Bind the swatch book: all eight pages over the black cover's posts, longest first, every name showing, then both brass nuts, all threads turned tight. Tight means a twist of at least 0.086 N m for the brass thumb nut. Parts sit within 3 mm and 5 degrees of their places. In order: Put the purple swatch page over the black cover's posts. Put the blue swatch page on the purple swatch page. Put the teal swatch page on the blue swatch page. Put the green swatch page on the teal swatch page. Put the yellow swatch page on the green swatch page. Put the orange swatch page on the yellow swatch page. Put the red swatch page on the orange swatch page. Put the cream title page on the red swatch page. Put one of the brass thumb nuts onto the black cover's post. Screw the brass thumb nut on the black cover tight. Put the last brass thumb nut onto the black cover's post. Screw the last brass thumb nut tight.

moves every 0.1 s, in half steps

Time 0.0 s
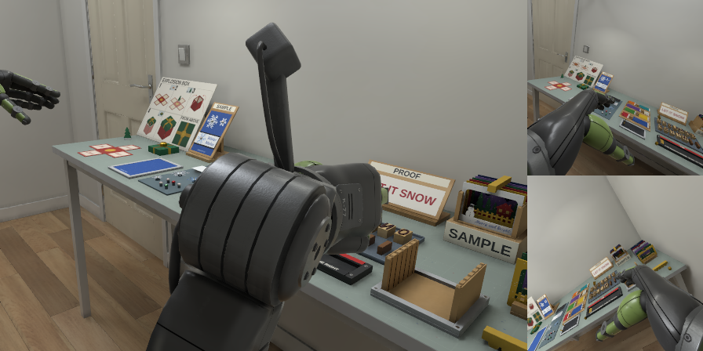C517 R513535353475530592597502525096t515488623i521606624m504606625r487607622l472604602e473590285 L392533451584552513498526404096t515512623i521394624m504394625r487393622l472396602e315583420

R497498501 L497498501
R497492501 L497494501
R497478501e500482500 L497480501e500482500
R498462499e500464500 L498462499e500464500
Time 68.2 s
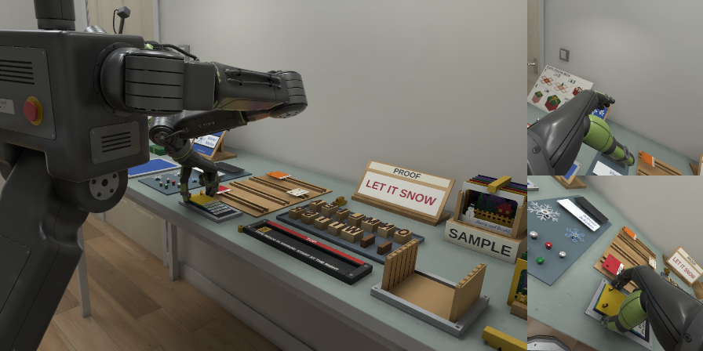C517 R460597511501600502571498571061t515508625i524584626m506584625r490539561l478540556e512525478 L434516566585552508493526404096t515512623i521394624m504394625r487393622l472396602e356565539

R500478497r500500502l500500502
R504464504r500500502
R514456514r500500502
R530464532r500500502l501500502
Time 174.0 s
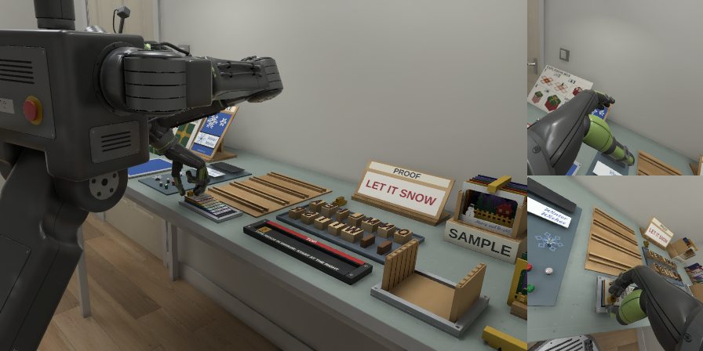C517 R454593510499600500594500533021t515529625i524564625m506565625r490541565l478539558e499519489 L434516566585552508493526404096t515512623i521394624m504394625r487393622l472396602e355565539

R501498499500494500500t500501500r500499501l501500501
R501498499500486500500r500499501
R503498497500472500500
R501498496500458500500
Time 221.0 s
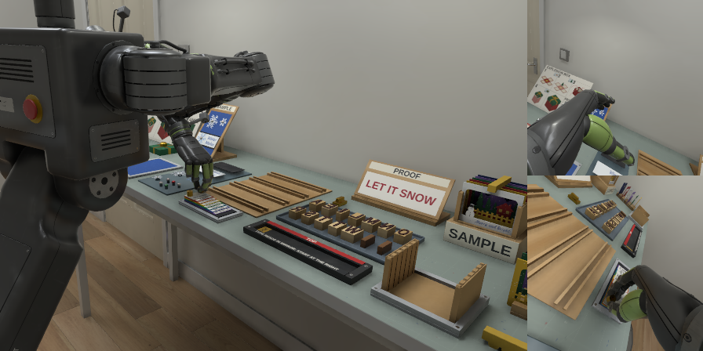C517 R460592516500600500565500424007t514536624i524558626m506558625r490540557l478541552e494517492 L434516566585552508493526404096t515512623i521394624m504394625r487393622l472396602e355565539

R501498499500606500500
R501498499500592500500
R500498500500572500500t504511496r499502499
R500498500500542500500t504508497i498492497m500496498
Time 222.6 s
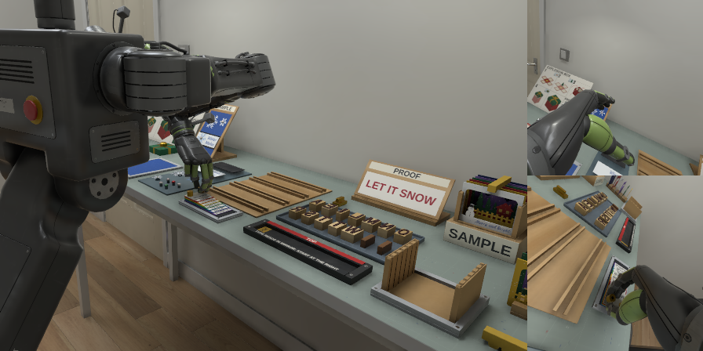C517 R460592516500600500571500429016t515532624i524563626m506562625r490543556l478542551e494516492 L434516566585552508493526404096t515512623i521394624m504394625r487393622l472396602e355565539

R504498496501394499500t500499500r501497503l501497503
R503500497500394500500t500498501i499500500r500498506l501498505
R501498496500394500500m500501501r500499504
R501498496500394500500l500500502
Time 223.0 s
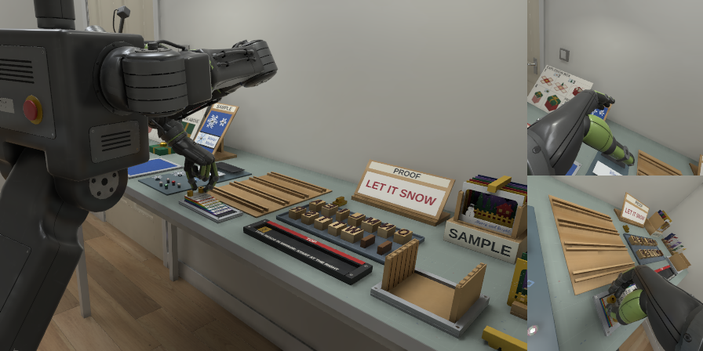C517 R460592516500600500600500502019t515530624i524564626m506563625r490540561l479539555e495509491 L434516566585552508493526404096t515512623i521394624m504394625r487393622l472396602e355565539

R501498496500394500500m500501500r500500502l500500502e547486470
R501498499500398500500r500500502e575526453
R500500497500410500500r500500502e572530450
R503498497500428500500r500500502l501500502
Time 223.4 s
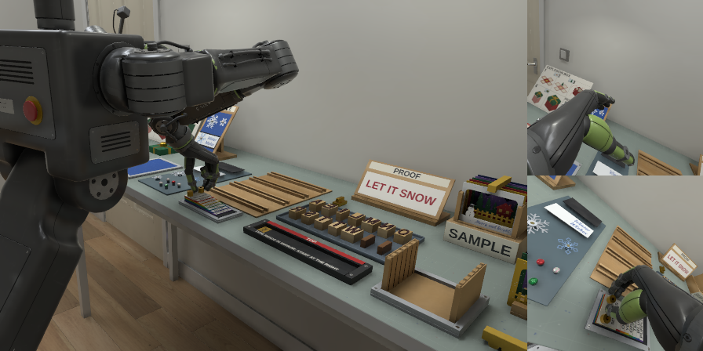C517 R460592516500600500572500569019t515530625i523564626m506564625r490540563l478539557e508510482 L435516566585552508493526404096t515512623i521394624m504394625r487393622l472396602e355565539

R501498499500458500500r500500502
R499498499r500500502
Rl500500501
Rr500500501
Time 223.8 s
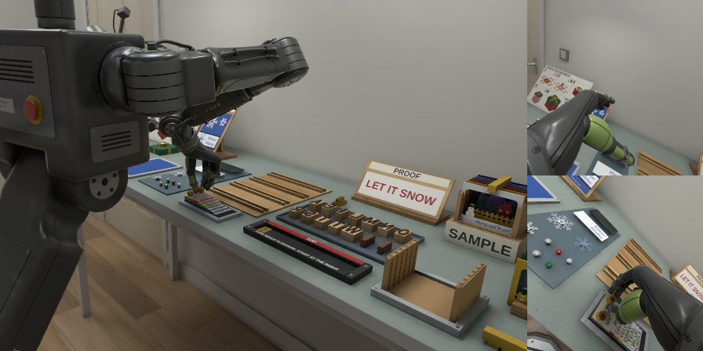C517 R460592516500600500558500582019t515530625i523564626m506564625r490540565l479539559e511508479 L434516566585552508493526404096t515512623i521394624m504394625r487393622l472396602e355565539

Rt500506500i500494500m500496500
hold
Rt500506500i500494500m500495501
Rt500501499m500495500
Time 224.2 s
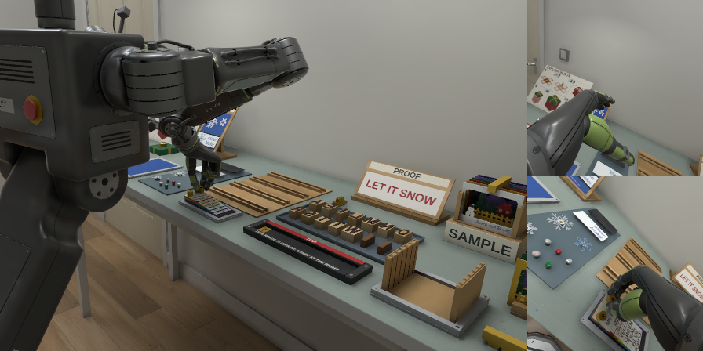C517 R460592516500600500558500581011t515534625i524559626m506560625r490540566l479539559e511508479 L435516566585552508493526404096t515512623i521394624m504394625r487393622l472396602e355565539

Rt500500499i500499499m500495500
Rt500506499i500496499m500498499
Rt501512497i499494498m500497498r500500498l500500498
Rt501514496i499493498r500500497l501500497
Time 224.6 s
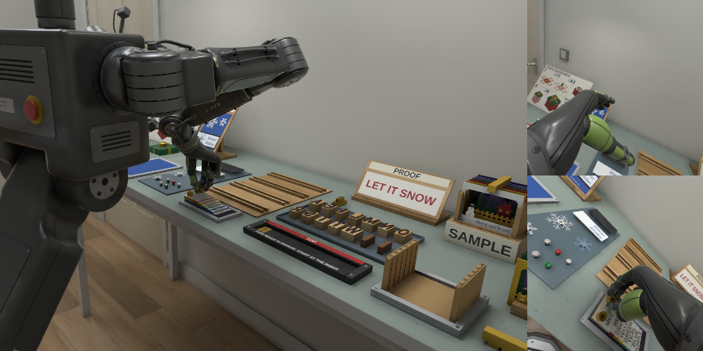C517 R460592516500600500558500581009t515534625i524558626m507558626r490540566l478539559e511508479 L435516566585552508493526404096t515512623i521394624m504394625r487393622l472396602e355565539

R500498497500504500500m499496498
R501498499500530500500r500500497l501501497
R500498500501558499500t501511497r500500497
R497500500501584499500t502510497l500500498
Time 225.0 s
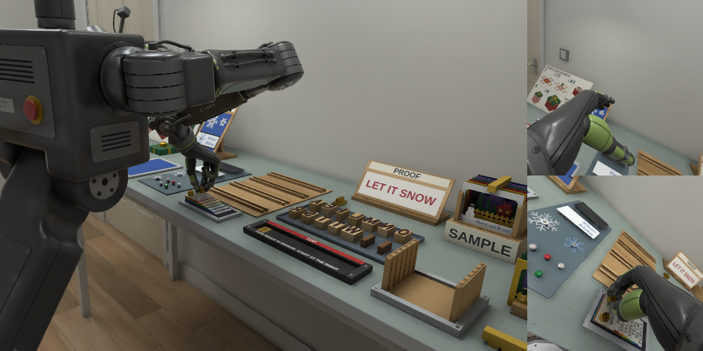C517 R460592516500600500575500567007t513536624i524557626m506558625r490540561l479540555e508511483 L435516566585552508493526404096t515512623i521394624m504394625r487393622l472396602e355565539

R499500499500600500500r500500497l500500498
R499498499500606500500t504511497i498493498m500495498l500500498e454528533
R499498499501608499500t505513496i498493497m500494497r500501497l500501498e449498534
R499498499501608499500t505514495i498492497l500501498e455484526 Le500502500
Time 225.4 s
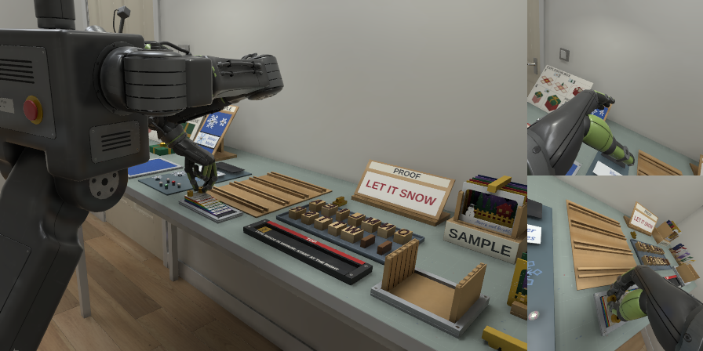C517 R460593516500600500600500505006t513536624i524557626m506558625r490540559l479540553e497517490 L434516566585552508493526404096t515512623i521394624m504394625r487393622l472396602e355565539

R500498500500608500500e473496516
R500498500501610501500r500501499l500501499
R501498499501610501500i498491497
R501498499500608500500
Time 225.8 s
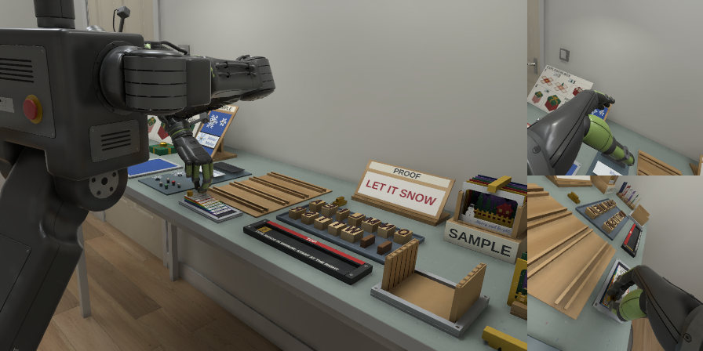C517 R460593516500600500564500423006t514537624i525558626m506558625r490542557l478541551e495519491 L434516566585552508493526404096t515512623i521394624m504394625r487393622l472396602e355565539

R501498499500604500500t504513496r499501499
R501498499500592500500
R500498497500574500500t504511497m500495498e527510481
R500498497500542500500t504509497i497492497r500501499
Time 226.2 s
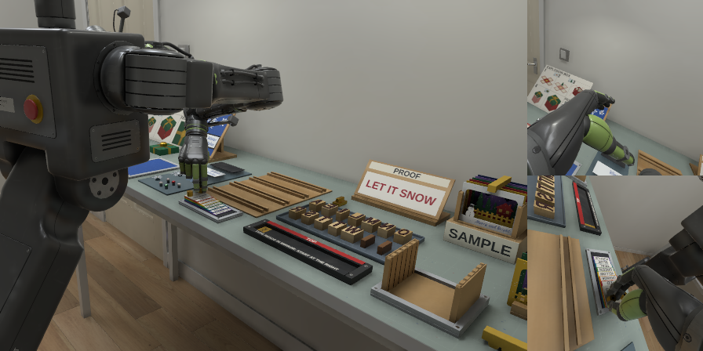C517 R460593517500600499507499400006t514537624i525558626m506558625r490542556l478542551e500523488 L435516566585552508493526404096t515512623i521394624m504394625r487393622l472396602e355565539

Rm500496498
R499498499
hold
Rt502508498i499493498m500497499
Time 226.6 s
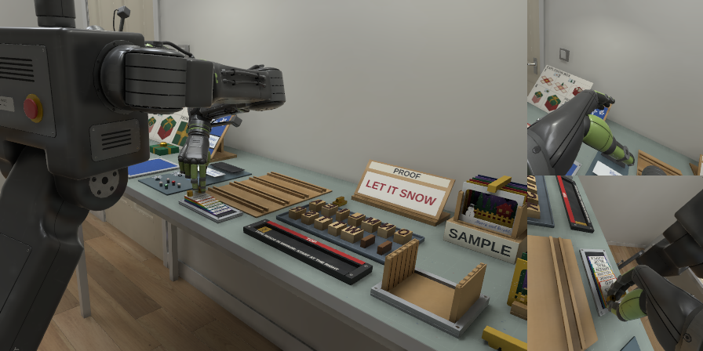C517 R460593517500600499495499400006t515536624i524558626m506557624r490543556l478542551e501523487 L435516566585552508493526404096t515512623i521394624m504394625r487393622l472396602e355565538

R499498499503494500500t500503499i500497499m500499499
R499498499503484500500t500499500i500501500m500501500
R500498497500464500500t500497500i499503500m500503500
R499496496500442500500t500495500i500504500m500505500
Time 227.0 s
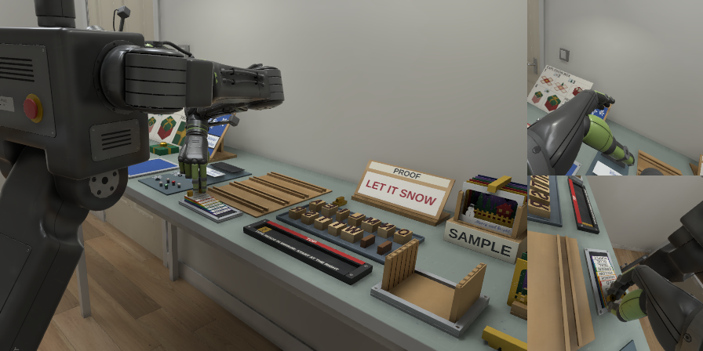C517 R460593517500600500508500400010t515535624i524560626m506559625r490543556l478542551e499523488 L435516566585552508493526404096t515512623i521394624m504394625r487393622l472396602e355565538

R500496494500420500500t500494500i499505499m500506500r500498504l500499501
R501498496500408500500t500496500r500499504l501498505
R501498496500402500500i499501500m500501501r500498507l500499504
R503498497500400500500r500500504l500499503
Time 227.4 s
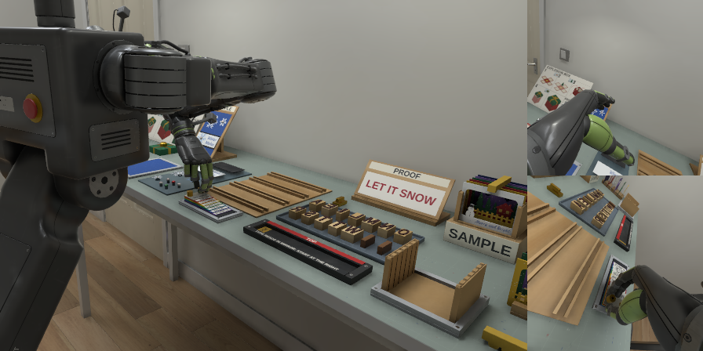C517 R460592516500600500568500426020t515530624i524565625m506565625r490541560l478540555e495519491 L434516566585552508493526404096t515512623i521394624m504394625r487393622l472396602e355565538

R501498496500400500500i500499500r500500503l500500502
R501498496500400500500r500500502
R503498497500400500500r500500502l501500502e506460494
R503498497500404500500r500500502
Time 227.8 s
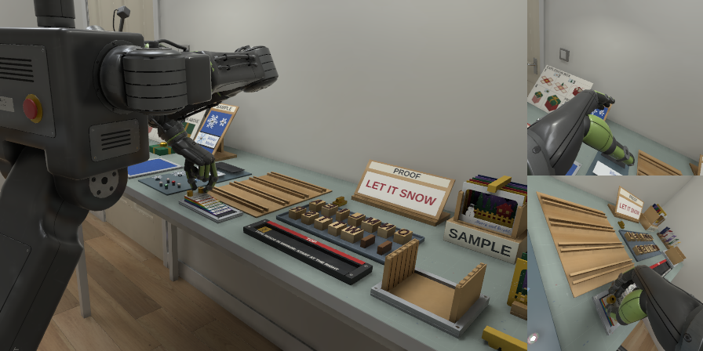C517 R460593516500600500600500493020t515529624i523564625m506564626r490541564l478540557e496511491 L434516566585552508493526404096t515512623i521394624m504394625r487393622l472396602e355565539

R501498496500416500500r500500502l500500502
R500496497500434500500r500499501l500500502
R500498497500462500500r500499501
hold
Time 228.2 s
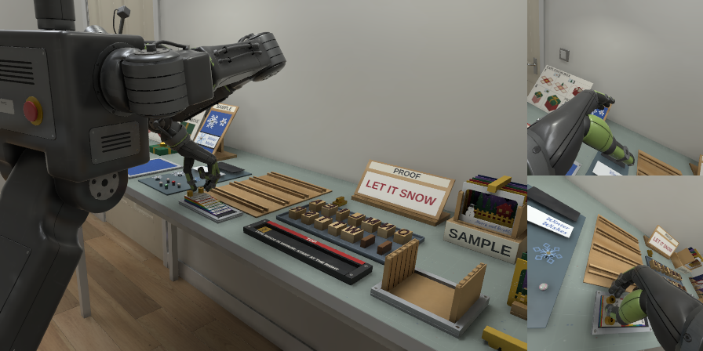C517 R460592516500600500591500541020t515529624i523564625m506564626r490540566l478539559e499506488 L435516566585552508493526404096t515512623i521394624m504394625r487393622l472396602e356565539

hold
Rt500505500i500495500m501495500
hold
Ri500495500m500494500
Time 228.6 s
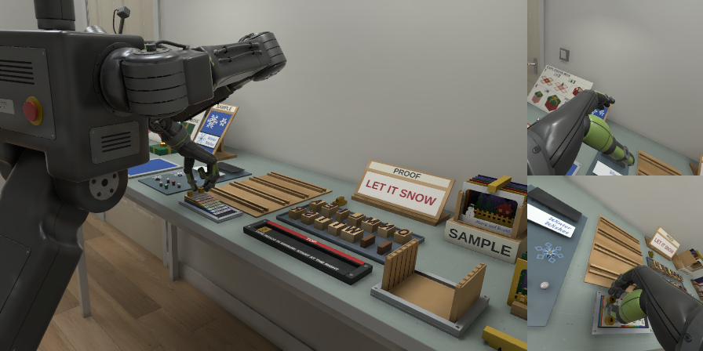C517 R460592516500600500591500541013t515533624i524560626m507560626r490540566l478539560e499506488 L434516566585552508493526404096t515512623i521394624m504394625r487393622l472396602e355565539

Ri500494500m500494500
Rt500499500i500494500m500494500
Rt500504499i500498499m500498499
Rt501511497i499497498m499497497r500500498l501500498
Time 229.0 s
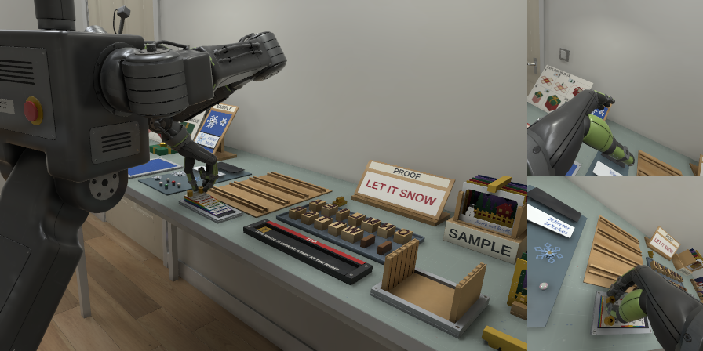C517 R460592516500600500591500541010t515532625i524557626m507557627r490540566l478539560e499506488 L435516566585552508493526404096t515512623i521394624m504394625r487393622l472396602e355565539

Rt501516495i498496497m499495496r500500497
R499498496500504500500i498495497m499494496l501500497
R500498497500528500500i499493498m500492497r500500497
R500500500500556500500i499492498r500500497l500500498
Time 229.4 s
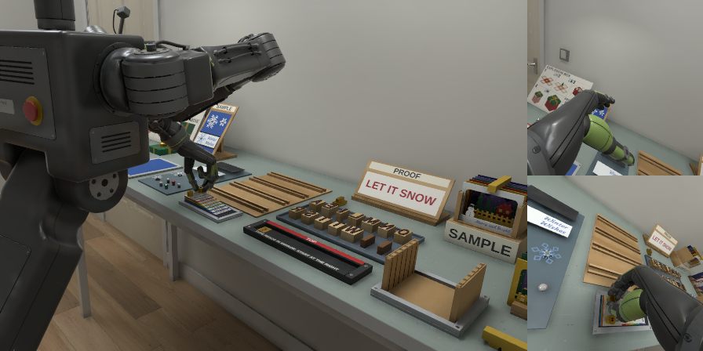C517 R460592516500600500594500533007t515536624i523558625m506557625r490540563l479540557e498507488 L434516566585552508493526404096t515512623i521394624m504394625r487393622l472396602e355565539

R500500500500580500500m500493497r500500497l500500498
R499498499501594499500r500500497l500500498
R499500499501602499500
R497500500500602500500r500501497l500501498
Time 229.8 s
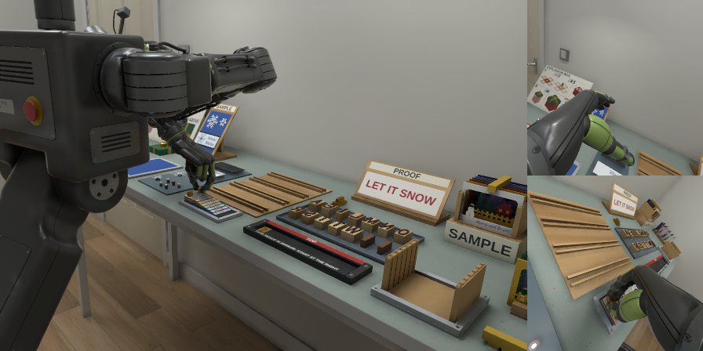C517 R460593516501600500595500467007t515536624i524557625m506557625r490540560l479540554e494515491 L434516566585552508493526404096t515512623i521394624m504394625r487393622l472396602e355565539

R500498500501602501500e493510504 Le499500499
R500498500501602501500
R500498500501602501500r500501498l500501498e514510494
R500500500501600501500
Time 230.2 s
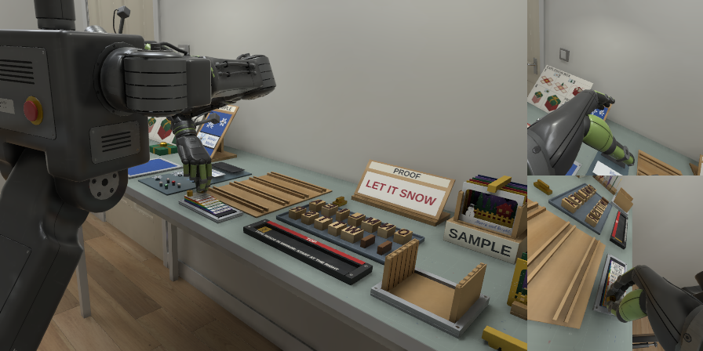C517 R460593516500600500545500411007t516536624i524557626m506557625r490541557l478541552e495517491 L434516566585552508493526404096t515512623i521394624m504394625r487393622l472396602e355565539

R500498500500586500500
R500498500500568500500r499502499
R500500500501540501500
Rt501511497
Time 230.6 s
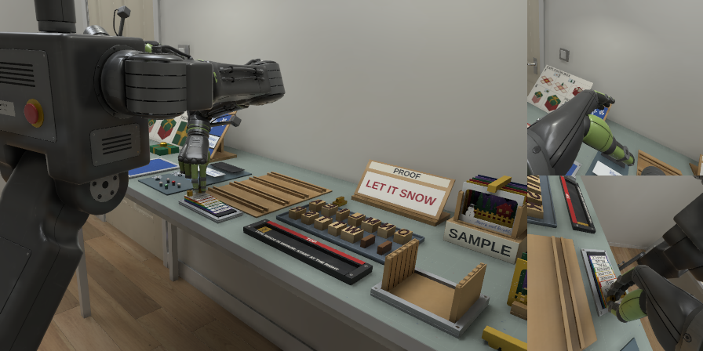C517 R460593516500600499496499400007t516536624i524558626m506557625r490543556l478542551e500520488 L435516566585552508493526404096t515512623i521394624m504394625r487393622l472396602e356565540

R499498499t501512496i498492497
R499498499501498499500
hold
hold
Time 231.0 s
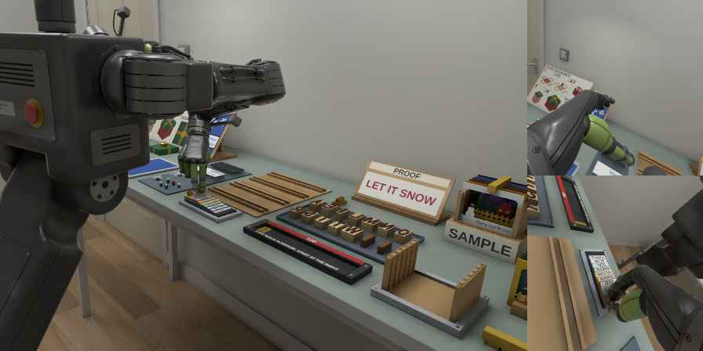C517 R460593516501600500495500400007t516536624i524558626m506557625r490543556l478542551e500520488 L435516566585552508493526404096t515512623i521394624m504394625r487393622l472396602e356565540

R499500499501492501500t500509497i499494498m500495498
R499498499501484501500t500503499i500498499m500498499
R500498497500462500500t500499500i500501500m500501500
R500498497500440500500t500497500i500503500m500503500
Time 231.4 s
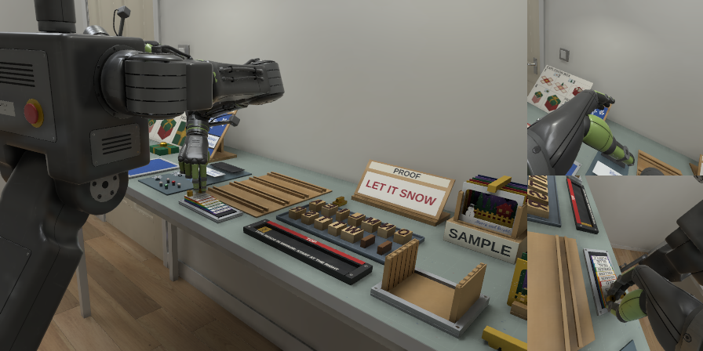C517 R460593516500600500508500400008t517535624i524559626m506558625r490543556l478542551e499520489 L435516566585552508493526404096t515512623i521394624m504394625r487393622l472396602e356565540

R500498497501420501500t499495500i500504500m500505500
R501498496501406499500i499503500
R501498496501400499500t500498500
R501498496500398500500i500502500m500502500r500498502l500499502
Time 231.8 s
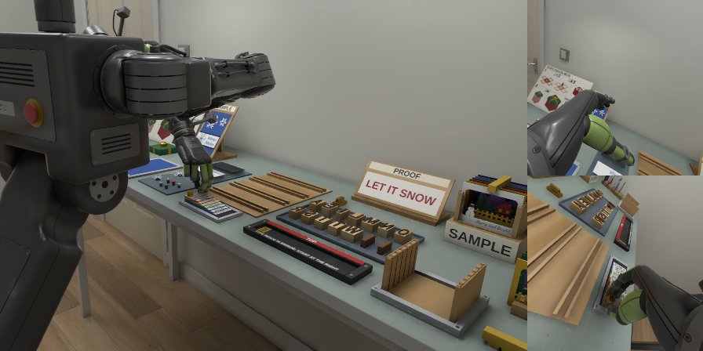C517 R460593516500600500568500426017t516531624i524563626m506563625r490543556l478542551e494516492 L434516566585552508493526404096t515512623i521394624m504394625r487393622l472396602e356565540

R501498496500400500500t499500500i500501500r500499504l500499503
R501498496500400500500r500497504l501497504
R503498497500402500500t499499501r500499506l501499505e504458493
R503498497499404499500r500499503
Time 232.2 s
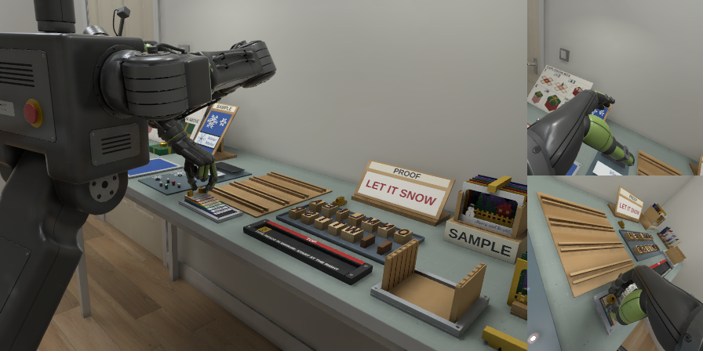C517 R460593516500600500599500484019t515530624i524564626m506564625r490540560l478539555e494509491 L434516566585552508493526404096t515512623i521394624m504394625r487393622l472396602e356565540

R501498496499416499500r500500502l500500503
R500498494500432500500r500500502e532502481
R500498497501462501500l500500502
Rr500500502
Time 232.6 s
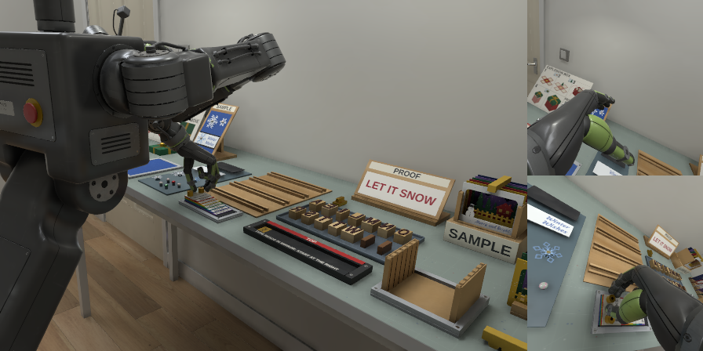C517 R460593516500600500591500541019t515530625i524564626m506564625r490540564l478539559e499506488 L435516566585552508493526404096t515512623i521394624m504394625r487393622l472396602e356565540

R500498497500498500500r500500502l501500501
hold
hold
R501498499t500507500i500493500m500495500
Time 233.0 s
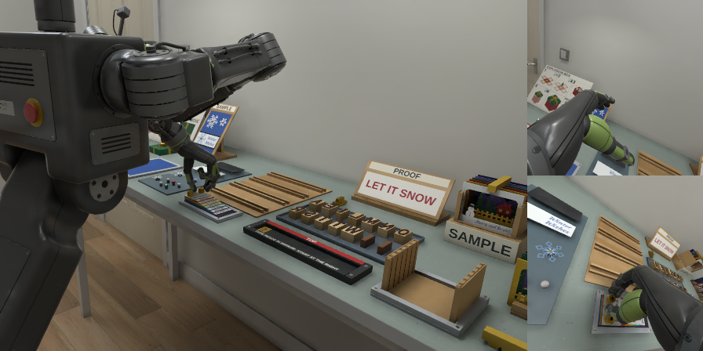C517 R460592516500600500591500542019t515530625i524564626m506564625r490540566l479539560e499506488 L434516566585552508493526404096t515512623i521394624m504394625r487393622l472396602e356565540

hold
Rt500507499i500493499m500495500
Rt500502499i500498499m500495500
Rt500504499i499497499m500499500
Rt501509497i499494498m500497498r500500499l500500499
Rt502515496i499492498m500495497r500500497l500500497
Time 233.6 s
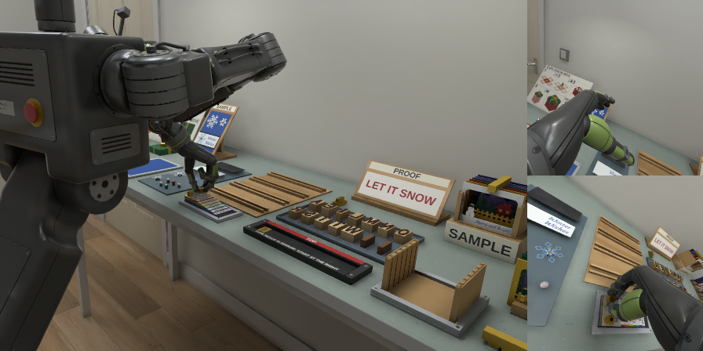C517 R460592516500600500591500542009t515534625i524559626m506559626r490540566l479539559e499506488 L434516566585552508493526404096t515512623i521394624m504394625r487393622l472396602e356565540

Rt501513496i499493498m500496498l501500497
R500498497500506500500r500500497
R499498499500528500500i498493498m499495498r500500497l501501497
R499498499500554500500
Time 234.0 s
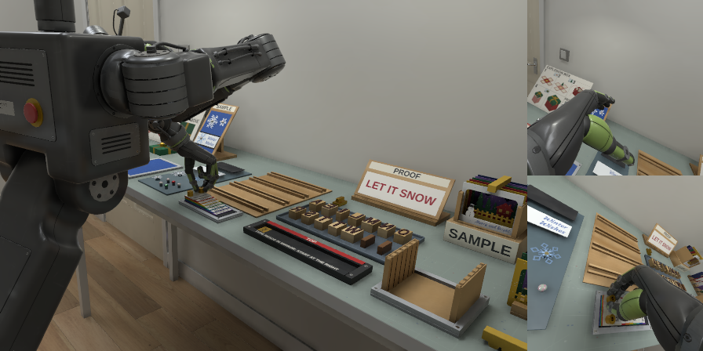C517 R460593516500600500594500533008t514536625i524558626m506559625r490540562l479539556e498507489 L434516566585552508493526404096t515512623i521394624m504394625r487393622l472396602e356565540

R499500499500580500500t502512496i498492497r500500497l500500498
R500500500500596500500t503514496r500501497l500500498
R500498500500602500500t505514495i498492497m500494497l500500498
R500498497501600499500t505515495r500501498l500501498e487518507
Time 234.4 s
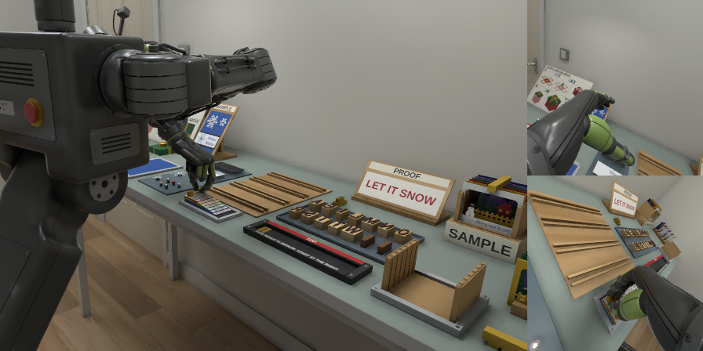C517 R460593516500600500597500477006t513537624i524557626m506558625r490540559l479540553e495515491 L434516566585552508494526404096t515512623i521394624m504394625r487393622l472396602e356565540

R500500497501602499500m500493497r500501498
R500498500500602500500m500494497l500501499e504518499
R500498500501602501500i498491497r500501499l500501499
R501498499501598501500
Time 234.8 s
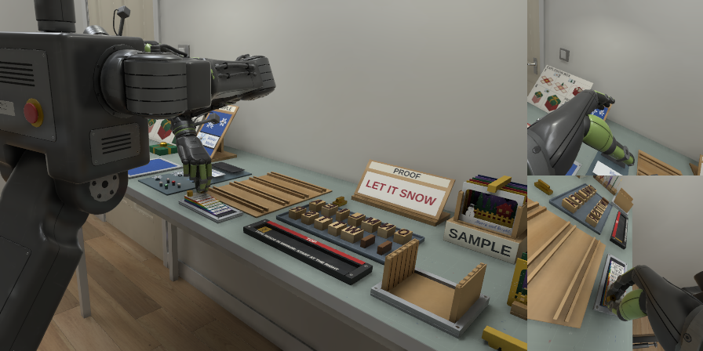C517 R460593516500600500545500411006t514537624i524558626m506558625r490542556l478541552e495518491 L435516566585552508493526404096t515512623i521394624m504394625r487393622l472396602e356565540

R501498499501588501500
R500498497500570500500t505514495r499501499
R499498499500540500500
Rt504510497i498493497m500496498
